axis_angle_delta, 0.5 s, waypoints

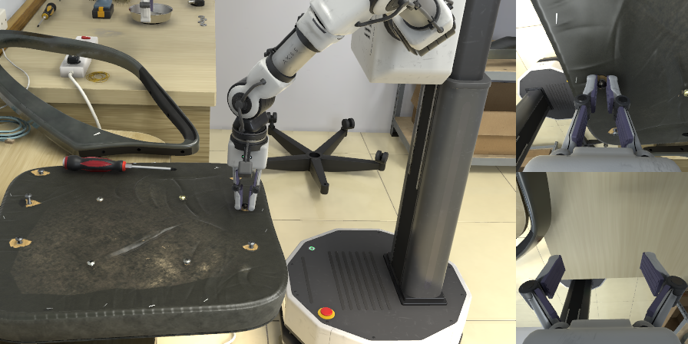R 680 -247 239, 0 0 -100, 0 -100 0, 96. L 437 465 92, 1 0 -100, 99 -15 1, 12. Camera 516 1561 767, -8 -87 -49, -100 6 5

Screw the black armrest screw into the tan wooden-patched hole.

right position: 0.0 -0.1 0.0; rotation: 0.74 -0.67 -0.05 0.1
left position: 0.0 0.0 0.1; rotation: 0.00 0.00 -1.00 67.8; gripper: 0.8
